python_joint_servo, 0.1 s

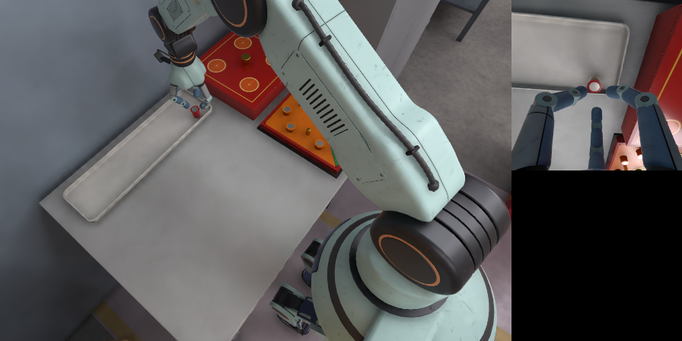R joints 11 50 76 2 48 103, 580 -119 850, 0 0 -100, -43 -90 0, 34, tips 0 -25 147, 22 12 146, -22 12 147. Torso joints 285. Base. Camera 84 231 1514, 30 -37 -88, -79 -61 -1
arm.servo_j([0.196, 0.864, 1.323, 0.035, 0.829, 1.793])
arm.gripper.move(0.034)
arm.move_thumb(0.000, -0.025, 0.147)
arm.move_index(0.022, 0.012, 0.146)
arm.move_middle(-0.022, 0.012, 0.147)
torso.move(0.285)
base.move(0.000, 0.000, 0.000)

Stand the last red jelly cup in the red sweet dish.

arm.servo_j([0.188, 0.896, 1.301, 0.038, 0.817, 1.811])
arm.move_thumb(0.000, -0.026, 0.147)
arm.move_index(0.022, 0.012, 0.147)
arm.move_middle(-0.021, 0.012, 0.146)
